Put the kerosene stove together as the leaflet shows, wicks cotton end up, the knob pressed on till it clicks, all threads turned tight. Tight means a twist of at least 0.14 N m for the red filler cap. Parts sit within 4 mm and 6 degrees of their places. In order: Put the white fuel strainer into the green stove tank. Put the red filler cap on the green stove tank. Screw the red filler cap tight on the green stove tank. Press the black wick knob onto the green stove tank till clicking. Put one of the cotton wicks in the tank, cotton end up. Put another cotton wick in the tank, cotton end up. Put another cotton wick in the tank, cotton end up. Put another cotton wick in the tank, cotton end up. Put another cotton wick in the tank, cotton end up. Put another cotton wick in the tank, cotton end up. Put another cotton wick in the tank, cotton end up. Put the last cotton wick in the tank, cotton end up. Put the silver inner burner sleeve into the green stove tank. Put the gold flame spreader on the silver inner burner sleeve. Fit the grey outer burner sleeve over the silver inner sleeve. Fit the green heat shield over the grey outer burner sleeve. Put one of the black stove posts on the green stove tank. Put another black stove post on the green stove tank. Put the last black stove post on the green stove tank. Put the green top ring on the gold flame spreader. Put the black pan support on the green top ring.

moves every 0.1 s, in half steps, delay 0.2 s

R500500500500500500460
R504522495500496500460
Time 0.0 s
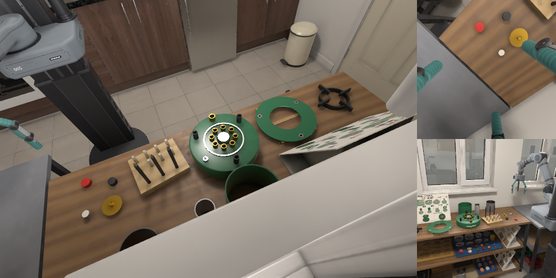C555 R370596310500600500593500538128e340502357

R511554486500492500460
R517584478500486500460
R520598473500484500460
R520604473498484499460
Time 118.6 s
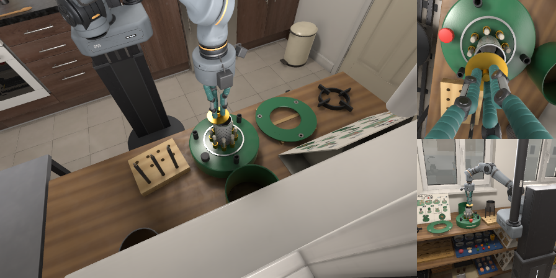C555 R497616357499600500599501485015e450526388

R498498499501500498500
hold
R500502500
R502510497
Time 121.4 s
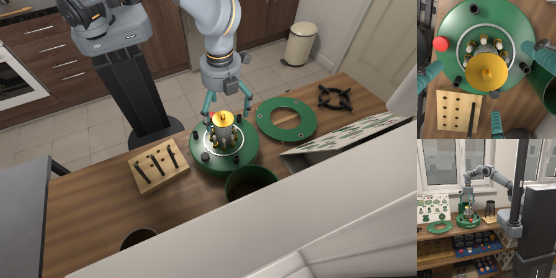C555 R500622357500600500599500485128e452530387

R500498500
R493486492498502499500
R484464478496506499500
R468462456494516498500
R450488433491526496500
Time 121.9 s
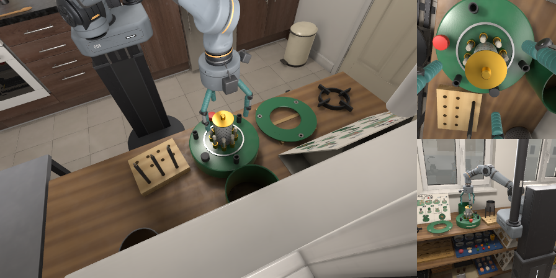C555 R499620356501600499599499484128e451529387

R438512416489532494500
R435516412488534493500
R437516414486534492500
R439516418487534490500
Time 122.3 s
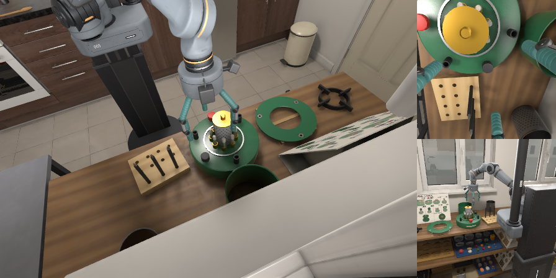C555 R489617344503600493595495468128e443525383

R438516416487532490500
R438516416487532490500
R439516418487532488500
R440514420487530488500
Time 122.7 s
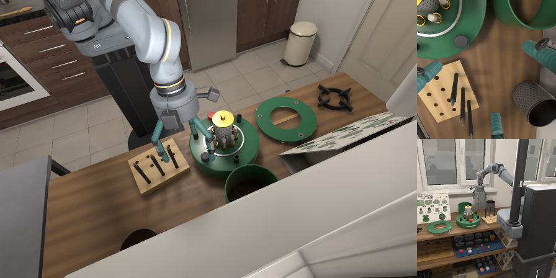C555 R474621323506598481581484444128e433525376

R440514420490530487500
R441514419490530487500
R441516419488530486500
R442514420489528484500
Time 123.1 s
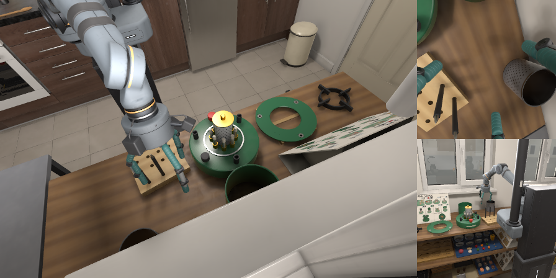C555 R461625306509595471564472428128e423527369

R441512422489528484500
R441512422489528484500e454532471
R445514427491526486500e457534473
R452512434491524486500
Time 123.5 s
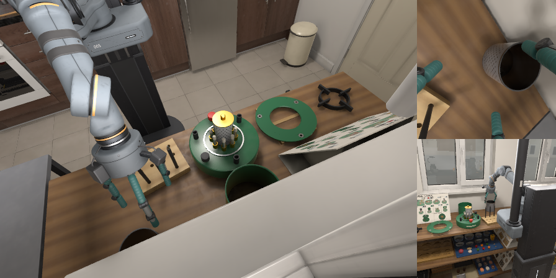C555 R450627291512592463546462420128e414531362

R467508453494516488500
R488502479496506495500
R498500496
hold
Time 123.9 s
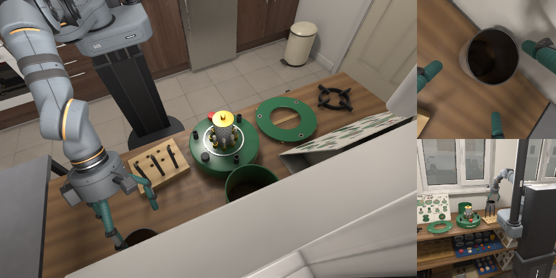C555 R439630276514589456527454415128e407538357

hold
R498512499
R500526500
R500540500
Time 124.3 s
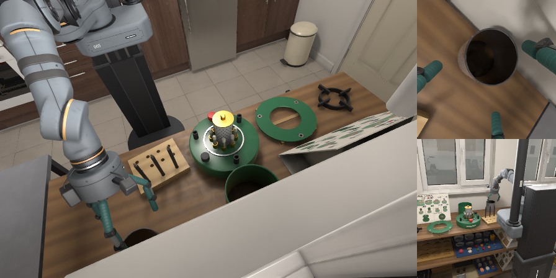C555 R439630276514588455527453416128e407538357

R502548501
R500546500
R500538500
R500522500
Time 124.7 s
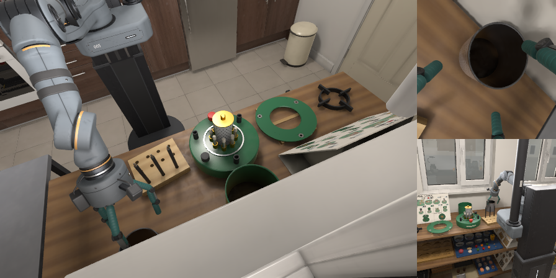C555 R439639277514588456527453416128e407543356

hold
hold
hold
R500500500500500500480
hold
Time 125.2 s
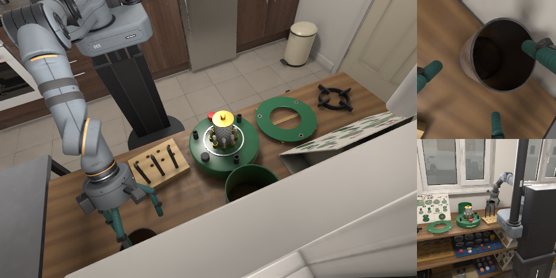C555 R439643276514588455527453416128e408546355

hold
hold
hold
hold
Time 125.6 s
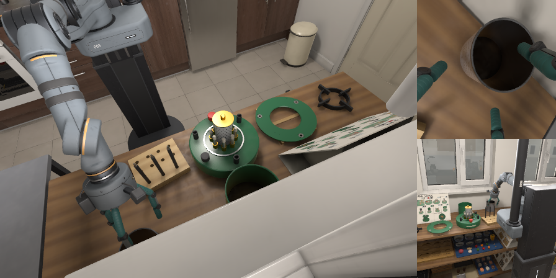C555 R439643276514588455527453416113e408546355

R499496502
R498480506502494501500
R496462512502486504500
R496454515505478506500
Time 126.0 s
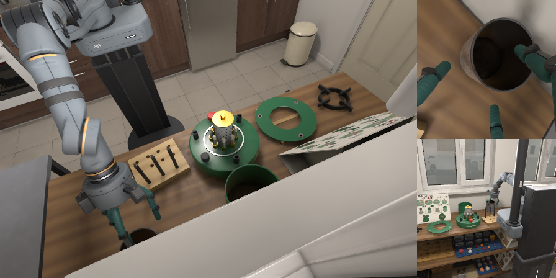C555 R439642277514588456528453416108e408546355

R495456516508474509500
R496460515508472509500
R498460513507470508500
R496458515508470506500
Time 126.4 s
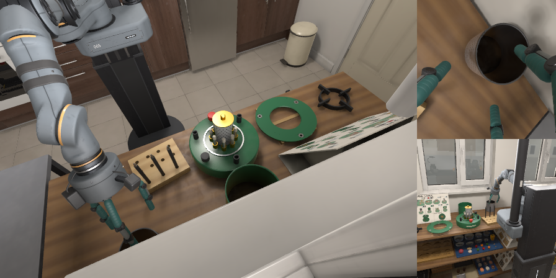C555 R438634280516590460541457420108e405540356

R495458516506468505500
R496458515506468505500
R496458515506470505500
R495458516508470503500
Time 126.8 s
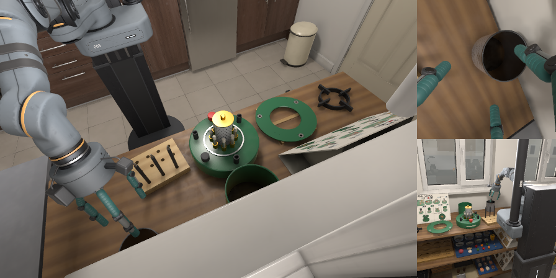C555 R438624283520593470563464431108e402535357

R497458518506468502500
R495458516506468502500
R496460519506468502500
R495462521506468502500
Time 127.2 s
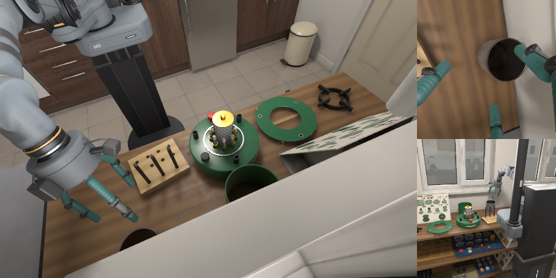C555 R437615287524595479578468447108e400533356

R494462525504468501500
R493464527504468501500
R490466530504468498500
R491470533504468498500
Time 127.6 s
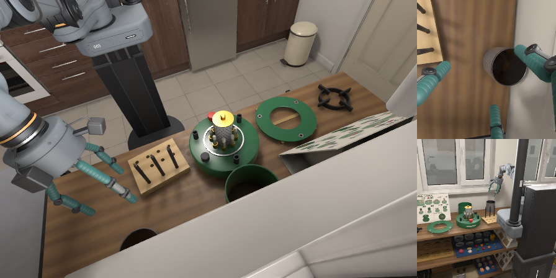C555 R436606291527595489589470466108e399531356

R491472536504468498500
R490476540505468496500
R489480542505468496500
R489484542504468495500
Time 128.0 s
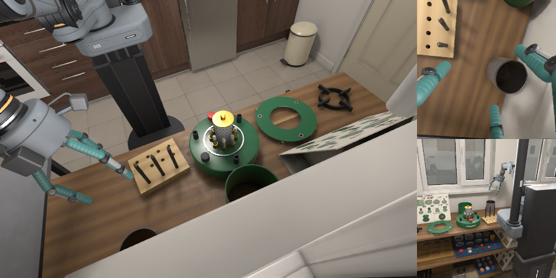C555 R434600297530595496594469486108e396528357

R489486544504468495500
R488486546503468492500
R489486544503468492500
R488486543503470492500
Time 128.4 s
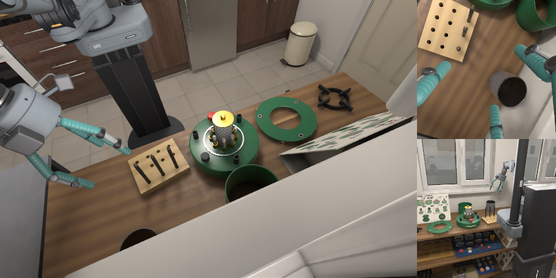C555 R432596306533594506594466508108e392524359

R491486543503470492500
R489486542502470491500
R491486543502470491500
R489486542503472490500
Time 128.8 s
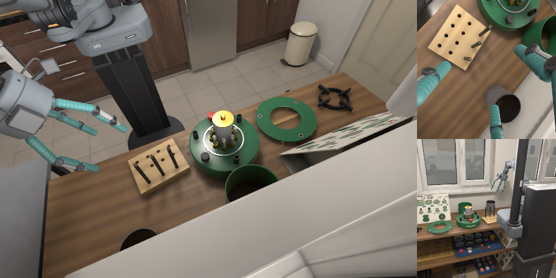C555 R429592317537591516586460531108e388521362

R490488540503474490500
R493492522502484494500
R498498509501494498500
hold
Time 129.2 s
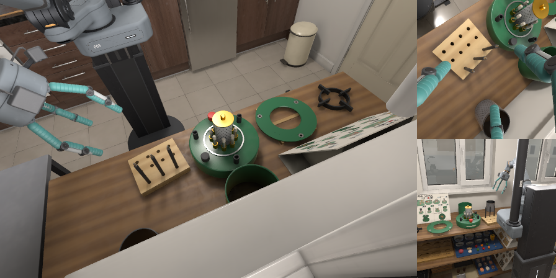C555 R427589324540589524576454546108e385517364

hold
hold
hold
R498500499
hold
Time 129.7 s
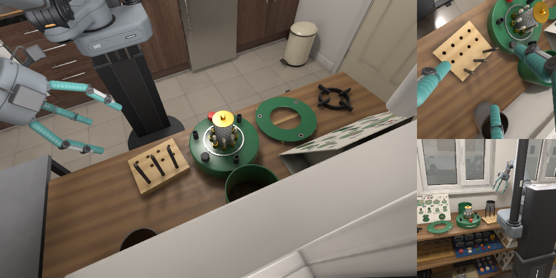C555 R427589326540588525574453548108e385517364

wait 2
B500503500
B500511500
B500524500
B500536500
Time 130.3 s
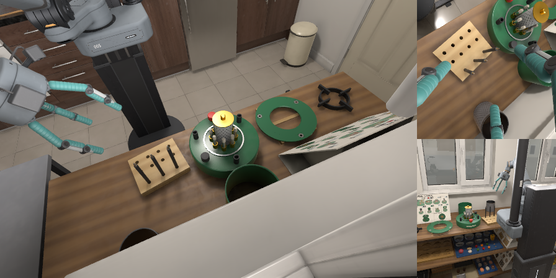C555 R427589326540588525574453548108e385518364

B500547500
B500555500
B500561500
B500564499
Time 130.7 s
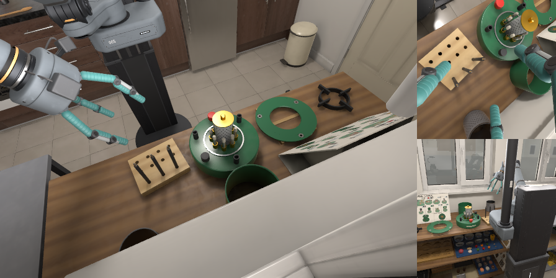C555 R440589331540588525574453548108e398518369

B500564499
B500561500
B500556500
B500549500
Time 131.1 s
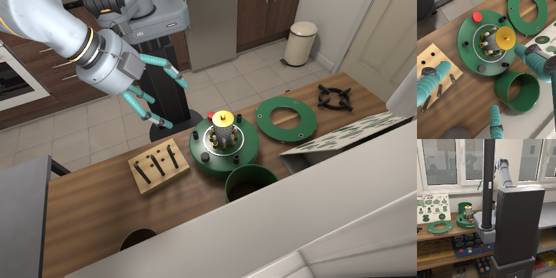C555 R469589343540588525574453548108e423518380

B500539500
B500528500
B500515500
R494500498
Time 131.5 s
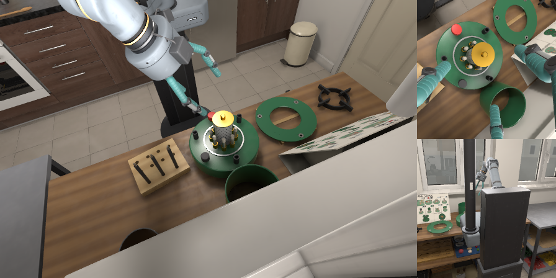C555 R488589350539589525574454548108e443518388

hold
hold
hold
hold
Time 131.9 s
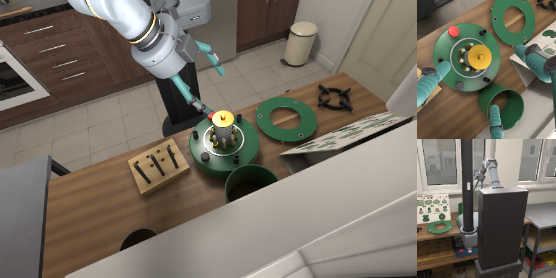C555 R488589351540588525574453548108e447517390

hold
hold
R508500479496508505520
R518500459491516508500
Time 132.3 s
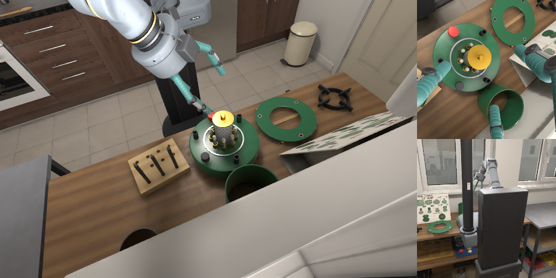C555 R489589351540588525574453548108e447518389

R524502451490520510500
R523500449487522510500
R521500448487522510500
R521500448488522509500
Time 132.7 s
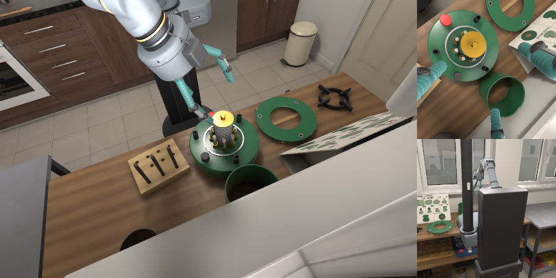C555 R493589343536592516582460541122e450519388

R524500448487522508500
R522500447485522506500
R520500450485522506500
R518498456488520506500
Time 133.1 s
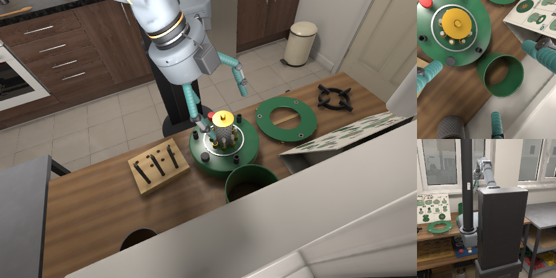C555 R497590333532595504590468531128e457521387

R511498471492512504500
hold
R500500497498500499500
hold
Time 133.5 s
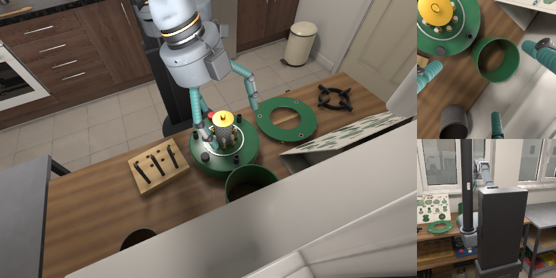C555 R500590324528596492594475521128e462523386

B500499500
B500494500
B500483500
B500471500
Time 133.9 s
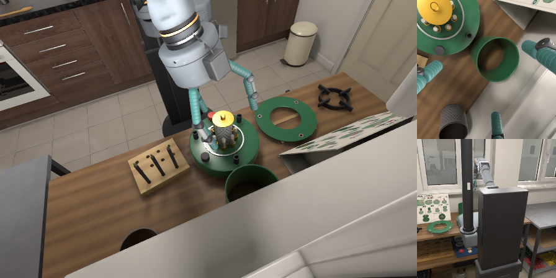C555 R500590324528596492594474521128e461523386

B500460500
R494500498 B500451500
B500444500
B500438500
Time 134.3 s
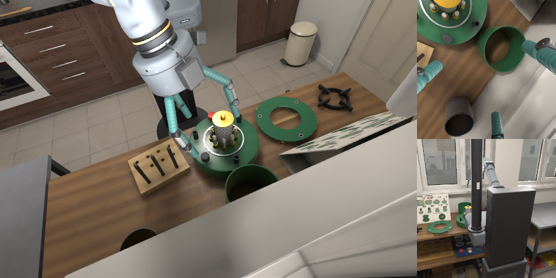C555 R487589319528596492594474521128e451523382

B500435500
B500434499
B500436499
B500439500
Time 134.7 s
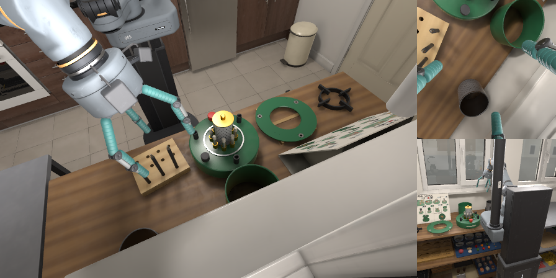C555 R462589308528596492594474521128e427523372

B500445500
B500453500
B500462500
B500473500
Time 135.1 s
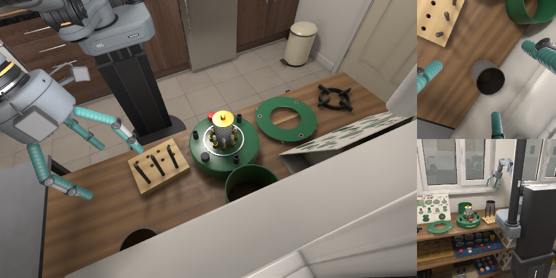C555 R438589299528596492594474521128e402523362

B500485500
hold
hold
hold
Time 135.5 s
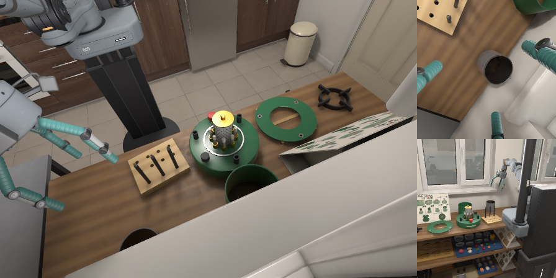C555 R428589295529596492594474521128e390523357

hold
hold
hold
hold
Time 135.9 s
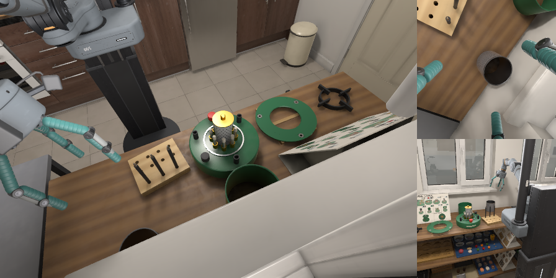C555 R430589295528596492594474521128e391523357

R510530480496508502500
R519560457490516503500
R529580444488522503500
R531584438485524504500
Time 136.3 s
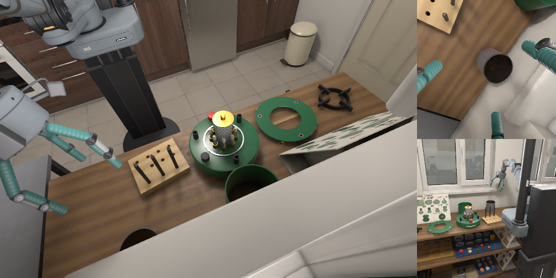C555 R430594292527596489595475518128e391524356

R532586437483524502500
R530588433482524501500
R528590436482524501500
R526592442480524500500
